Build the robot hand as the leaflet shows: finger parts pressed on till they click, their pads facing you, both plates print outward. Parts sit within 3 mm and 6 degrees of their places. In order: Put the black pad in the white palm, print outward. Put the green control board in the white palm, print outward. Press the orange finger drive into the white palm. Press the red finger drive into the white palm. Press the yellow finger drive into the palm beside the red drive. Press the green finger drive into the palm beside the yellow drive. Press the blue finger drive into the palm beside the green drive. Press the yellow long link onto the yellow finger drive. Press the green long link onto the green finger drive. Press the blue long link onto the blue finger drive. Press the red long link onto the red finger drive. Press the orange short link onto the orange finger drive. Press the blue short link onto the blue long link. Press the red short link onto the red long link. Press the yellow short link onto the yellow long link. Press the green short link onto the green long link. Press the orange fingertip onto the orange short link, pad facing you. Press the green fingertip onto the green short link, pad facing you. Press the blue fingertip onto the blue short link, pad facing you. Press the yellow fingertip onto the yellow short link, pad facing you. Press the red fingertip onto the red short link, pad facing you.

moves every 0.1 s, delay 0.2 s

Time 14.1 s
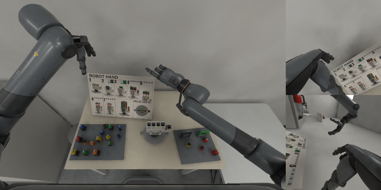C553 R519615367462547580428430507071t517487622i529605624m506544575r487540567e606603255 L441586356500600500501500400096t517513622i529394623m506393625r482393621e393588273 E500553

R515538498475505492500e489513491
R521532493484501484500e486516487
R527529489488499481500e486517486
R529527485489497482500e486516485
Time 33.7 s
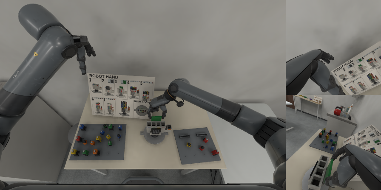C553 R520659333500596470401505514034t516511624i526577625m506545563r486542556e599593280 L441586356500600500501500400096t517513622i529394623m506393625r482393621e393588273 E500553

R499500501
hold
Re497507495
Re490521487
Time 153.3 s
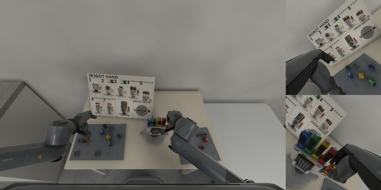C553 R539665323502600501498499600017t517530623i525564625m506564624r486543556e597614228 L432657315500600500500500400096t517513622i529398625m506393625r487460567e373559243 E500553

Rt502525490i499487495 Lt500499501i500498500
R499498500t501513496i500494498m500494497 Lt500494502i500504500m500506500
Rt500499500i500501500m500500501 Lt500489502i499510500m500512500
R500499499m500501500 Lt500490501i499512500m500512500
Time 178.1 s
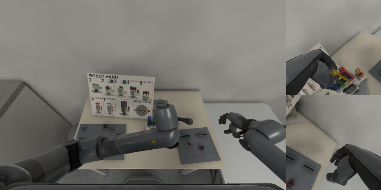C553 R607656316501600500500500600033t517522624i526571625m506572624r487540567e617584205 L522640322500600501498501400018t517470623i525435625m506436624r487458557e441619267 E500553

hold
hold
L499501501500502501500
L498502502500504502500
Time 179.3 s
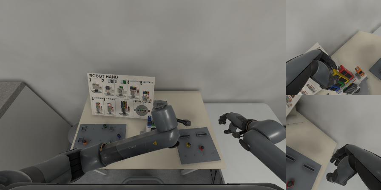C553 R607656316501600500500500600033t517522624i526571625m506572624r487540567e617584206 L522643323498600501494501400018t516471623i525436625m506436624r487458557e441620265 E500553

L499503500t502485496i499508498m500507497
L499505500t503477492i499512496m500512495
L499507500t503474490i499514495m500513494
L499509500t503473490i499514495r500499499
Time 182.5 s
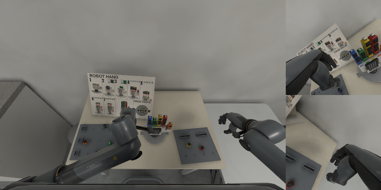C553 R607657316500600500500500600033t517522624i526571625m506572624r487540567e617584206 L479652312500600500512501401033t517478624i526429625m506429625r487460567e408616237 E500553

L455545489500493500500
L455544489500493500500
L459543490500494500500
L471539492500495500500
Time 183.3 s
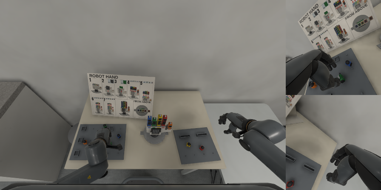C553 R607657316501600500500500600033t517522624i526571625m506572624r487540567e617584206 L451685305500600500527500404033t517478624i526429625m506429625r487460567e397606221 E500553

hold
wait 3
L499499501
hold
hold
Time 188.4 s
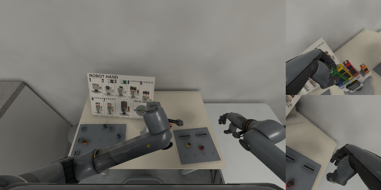C553 R607656316501600500500500600033t517522624i526571625m506572624r487540567e617584205 L515644322501600502502502400019t517470623i525435624m506435624r487458557e437622258 E500553

L500505500500503500500t502476491i499513496m500512496
L500506500t502475491m500512495
L500508500t503474491i499513496m500513495e496499501
L500510500t503475491r500500499
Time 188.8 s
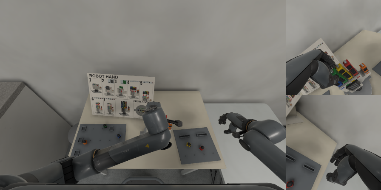C553 R607656316501600500500500600033t517522624i526571625m506572624r487540567e617584206 L515645323502600502499502400017t516469623i525436624m506436624r486457557e436622259 E500553

L500512500
hold
L500510500t504474490
L500507500
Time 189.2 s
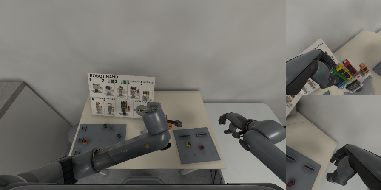C553 R607656316501600501500499600033t517522624i526571625m506572624r487540567e617584206 L516645323502600503499503400017t515469623i525436624m506436624r486457556e436621260 E500553

L500503500
L500499500
L500496500
L500496500
hold
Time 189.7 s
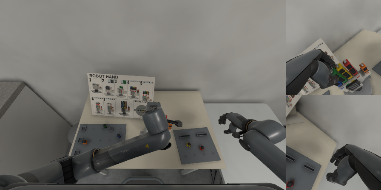C553 R607657316501600500500500600033t517522624i526571625m506572624r487540567e617584205 L515645322501600502499502400017t516469623i525436624m506435624r486457556e436621259 E500553

hold
Lt502487496i499506498m500507497
Lt500501500i500501500m500501500
L500498499i500499500m500499500
L500499499t500501500i500498500m500498500
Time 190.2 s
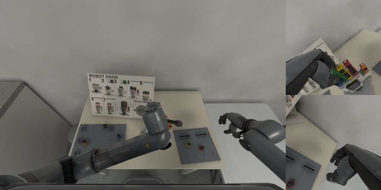C553 R607657316501600500500500600033t517522624i526571625m506572624r487540567e617584205 L515644322501600502499502400019t516471623i525435624m506435625r486457556e436621259 E500553

L500499499t500501500i500498500m500498500
L500496499500501500500t500502500i500497500m500497500
L499483500500507501500t500506500i501495500m500495500r500501504
L494472500500514502500t501505500r500501505
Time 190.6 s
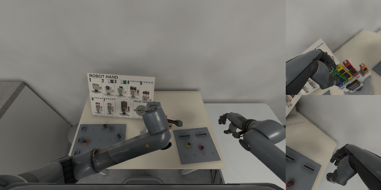C553 R607657316501600500500500600033t517522624i526571625m506572624r487540567e617584206 L515642322502600502497502400025t516473623i525432625m506432625r486457556e436621259 E500553

L476474497500524503500r500500506
L458484494501533504500r500501506e438483497
L447500492501538504500e423474487
L444513492502539503500r500501504
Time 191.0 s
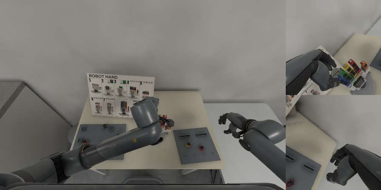C553 R606657316500600500500500600033t517522624i526571625m506572624r487540567e616584205 L503633321497600504458502409033t517477623i526428624m506428625r487459564e421617260 E500553

L446523492502539503500r500501502
L449527491502539503500
L449529492503539502500
L449529493503538501500
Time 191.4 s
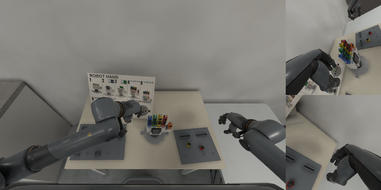C553 R607656316501600500500500600033t517522624i526571625m506572624r487540567e617584206 L483642317495600509418501443033t517477623i526428624m506428625r487460566e391598252 E500553

L450527494503535501500
L452525496504533501500
L454524496503531500500
L456523495503531500500
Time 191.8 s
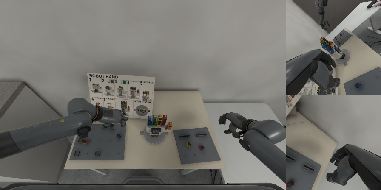C553 R607656316501600500500500600033t517522624i526571625m506572624r487540567e617584206 L463653314500599516400501495033t517477623i526428624m506428625r487460566e378573252 E500553

L457523495503532500500
L453525494503535500500
L449528493503537499500
L447529493503538498500
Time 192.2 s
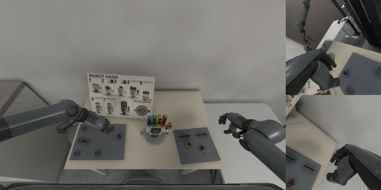C553 R607657316500600500500500600033t517522624i526571625m506572624r487540567e616584206 L443663312509598519410500543033t517477623i526428624m506428625r487460566e377569254 E500553

L447530493502539498500e508515513
L448529494502539498500
L452529495502537498500
L465530495501529499500
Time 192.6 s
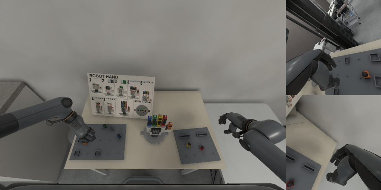C553 R607656316501600500500500600033t517522624i526571625m506572624r487540567e617584205 L419676309525596514454499589033t517477623i526428624m506428625r487460566e380575258 E500553

L479528497500520500500
L490518498500510500500
L497507499500503501500
hold
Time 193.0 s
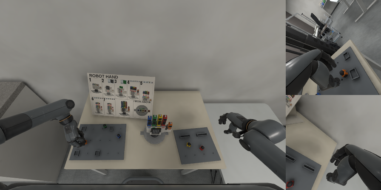C553 R607656316501600500500500600033t517522624i526571625m506572624r487540567e617584205 L411685307530595507478499597033t517477623i526428624m506428625r487460566e385583262 E500553

hold
hold
hold
hold
hold
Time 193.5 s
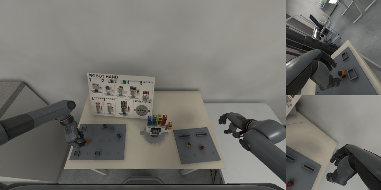C553 R607656316501600500500500600033t517522624i526571625m506572624r487540567e617584205 L411686307529595507478499597033t517477623i526428624m506428625r487460566e385583263 E500553

L500507498499496500500
L500514497499492500500
L500515497499494500500
L500512499500498500500
L501512500
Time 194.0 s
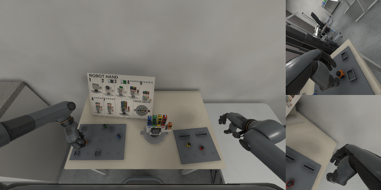C553 R607656316501600500500500600033t517522624i526571625m506572624r487540567e617584206 L411689306528596508471500596033t517477623i526428624m506428625r487460566e386586262 E500553

L500511500t500499500i500502500m500504499
L500507500t500493500i499508500m500509499
Lt500489501i499511500m500512500
Lt501500500i500501500m500501500
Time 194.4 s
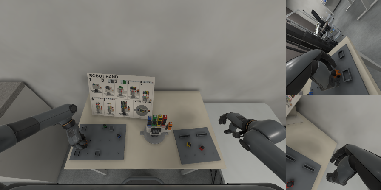C553 R607656316501600500500500600033t517522624i526571625m506572624r487540567e617584205 L411694306528595508470500595031t517477623i526429624m506430625r487460566e388588263 E500553

Lt501496499i500500499m500501499r500500499
Lt501491497i500502499m500503498r500500497
L501498500500499500500t501486497i499507499m500507498
L507485501500494500500t501489497r500500497
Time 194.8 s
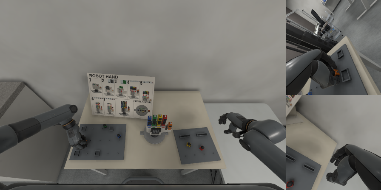C553 R607656316501600500500500600033t517522624i526571625m506572624r487540567e617584206 L411695306528596509470500595020t517471623i525434624m506435624r487460565e388588263 E500553

L516471502500487500500i499507498r500500497e485479490
L531466502500479500500t501489497m500507498r500500497e483476487
L546465504500473499500m500506498r500500497
L554465505499470499500r500500497
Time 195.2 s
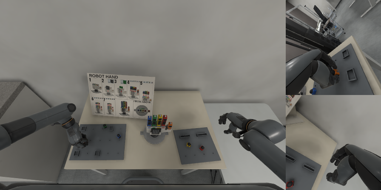C553 R607657316501600500500500600033t517522624i526571625m506572624r487540567e617584205 L419685307526596514453500588018t517471623i525436624m506437624r487460561e383582259 E500553

L556464506499469499500
L556464506500468499500
L556465506500469499500r500499498
L554466506500470499500
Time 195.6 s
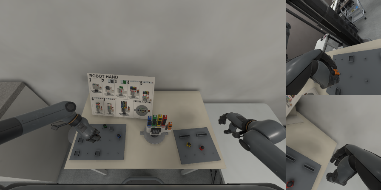C553 R607657316501600500500500600033t517522624i526571625m506572624r487540567e617584206 L439672310518596523422500563018t517471623i525436624m506437624r487460559e378574254 E500553

L553467505500471499500
L553468505500472499500r500498499e504517494
L553467506501473499500e511538490
L554466506501471499500
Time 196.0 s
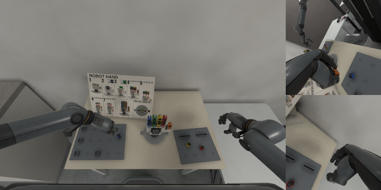C553 R607657316501600500500500600033t517522624i526571625m506572624r487540567e617584206 L465656313505596528402500518018t517471623i525436624m506437624r487459557e378575252 E500553

L556465507501469500500
L557464508501469500500
L558464509501468500500
L558466509501468501500
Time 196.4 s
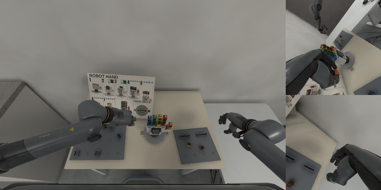C553 R607656316501600500500500600033t517522624i526571625m506572624r487540567e617584206 L488641316493596527404500473018t517471623i525436624m506437624r486457556e393600253 E500553

L560468509501469501500
L562475508501469501500
L565484508501469501500e589508533
L563501507501469501500e581498524
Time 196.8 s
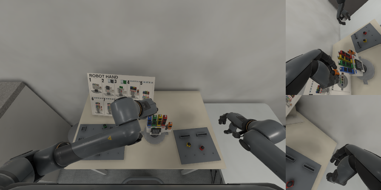C553 R607656316501600500500500600033t517522624i526571625m506572624r487540567e617584205 L510629319482596522423500437018t517471623i525436624m506437624r486457556e427616267 E500553

L556520506501469500500e571495509
L542539504501469500500e552492505
L524553502501470501500e533488510
L509555502501474501500e519488512
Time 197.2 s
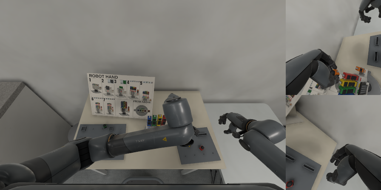C553 R606657316500600500500500600033t517522624i526571625m506572624r487540567e616584206 L536636322473596509466499406018t517471623i525436624m506437624r486457556e456614273 E500553

L501548503501479500500e513490510
L499532502501487499500e508494506
Le503498502
L501502499
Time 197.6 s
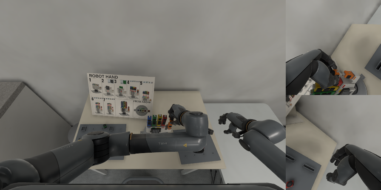C553 R607657316501600500500500600033t517522624i526571625m506572624r487540567e617584205 L538655322470595501495500400018t517471623i525436624m506437624r486457556e463610277 E500553

L500500499500500500500
hold
hold
L501500500500502500500
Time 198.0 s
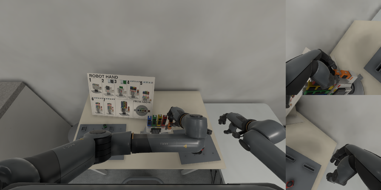C553 R607657316501600500500500600033t517522624i526571625m506572624r487540567e617584206 L539656323470596501497501400018t517471623i525436624m506437624r486457556e464610278 E500553

L503500500499504501500e500495507
L503501500499503502500
L501503501e500495508
L500504500e499495508
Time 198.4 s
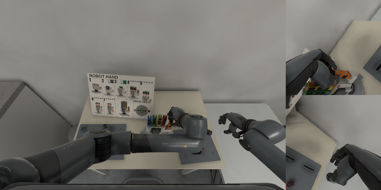C553 R607657316501600500500500600033t517522624i526571625m506572624r487540567e617584206 L539657323469595502494500400018t517471623i525436624m506437624r486457556e464609279 E500553

L499503500e498495506
L500503500e499496505
L500504500e499496505
Le499497504
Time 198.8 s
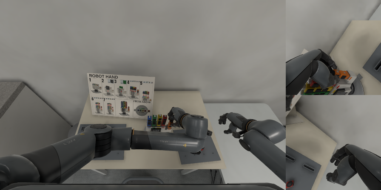C553 R607657316501600500500500600033t517522624i526571625m506572624r487540567e617584205 L539658322469595502494500400018t517471623i525436624m506437624r486457556e463607282 E500553

L499502500
hold
hold
hold
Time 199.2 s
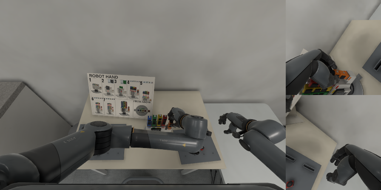C553 R607657316501600500500500600033t517522624i526571625m506572624r487540567e617584206 L539659323469595502494500400018t517471623i525436624m506437624r486457556e463606283 E500553

Lt501481494i499509497m500509496r500500501
Lt502474491i499513496m500513494e499496505
hold
L499501500i499513496e499494507
L499502500499500500500r500500499e499494507
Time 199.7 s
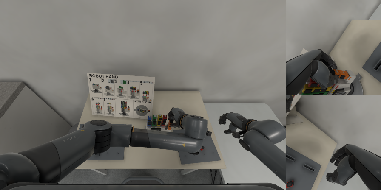C553 R607657316501600500500500600033t517522624i526571625m506572624r487540567e616584206 L539659323469595502494500400017t517470623i525436624m506437624r486457557e463605285 E500553

L499504500t503474490e499495506
L499505500e499496504
L499505500e500496504
L498506500e499496504
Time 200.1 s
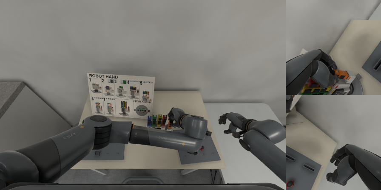C553 R607656316501600500500500600033t517522624i526571625m506572624r487540567e617584206 L540659323469595501493499400017t517470623i525436624m506437624r486457556e463602287 E500553

L498507500e499496504
L498507500e500495504
L498507500e500496504
L498508500e500496504
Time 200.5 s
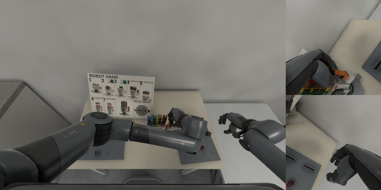C553 R607657316501600500500500600033t517522624i526571625m506572624r487540567e617584206 L540660323469595502493500400017t517470623i525436624m506437624r486457556e463600290 E500553

L498508500e500496504
L498507500e500496504
L498508500e500497503
Le500499501
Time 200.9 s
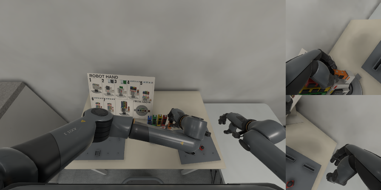C553 R607657316501600500500500600033t517522624i526571625m506572624r487540567e617584206 L540660323469595502493500400017t516469623i525436624m506437624r486457556e464597292 E500553

L498507500
L498504500
L498501500
L498498500
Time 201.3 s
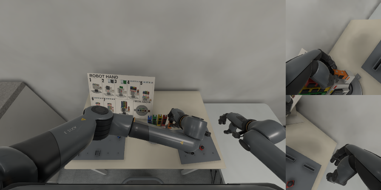C553 R607657316501600500500500600033t517522624i526571625m506572624r487540567e617584206 L540660323469595501493499400017t516469623i525436624m506437624r486457556e464597292 E500553

L498496500
L498496500
hold
hold
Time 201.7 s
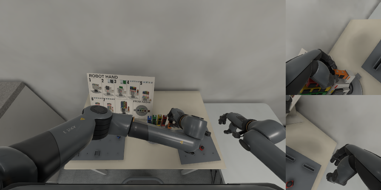C553 R606657316500600500500500600033t517522624i526571625m506572624r487540567e616584205 L539660322469595501493498400017t517469623i525436624m506437624r486457556e463596292 E500553

L499498500t502487496i499508498m500507497
Lt499500500i500501500m500500501
L498499500t500501500i500499500m500499500
Lt500501500i500498500m500498500
L499499500t500501499m500498499
L500495500t499502500i500498500m500497500
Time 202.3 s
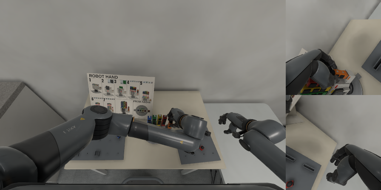C553 R606657316500600500500500600033t517522624i526571625m506572624r487540567e616584205 L539660322469595501493499400021t517471623i525434625m506435625r486457556e463597292 E500553

L500482500500499499500t499507500i501494500m500495500r500501504
L499467500500497499500t500506501i500495500m500495500r500501505
L490455501500495498500i500497500r500501505e487491510
L478451502500493496500r500501505e477492512
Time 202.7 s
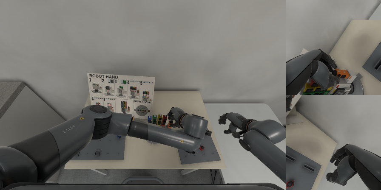C553 R607657316501600500500500600033t517522624i526571625m506572624r487540567e617584205 L539654322470595501495499400029t516475623i526430625m506431625r487458558e462595294 E500553

L460461504500492496500r500501505e462493512
L446476506500492496500r500501504e449490511
L439489507500492496500e442493503
L437499507500492497500r500500501e440499493
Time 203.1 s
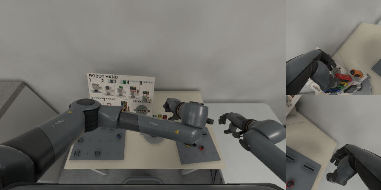C553 R606657316500600500500500600033t517522624i526571625m506572624r487540567e616584206 L524635324477597498506500400034t517478624i526428625m506429624r487459565e445591299 E500553

L437509506500492497500r500500501e441501485
L439517506501491497500e443500480
L443526506501491496500e448500475
L447533505501492496500e454499473
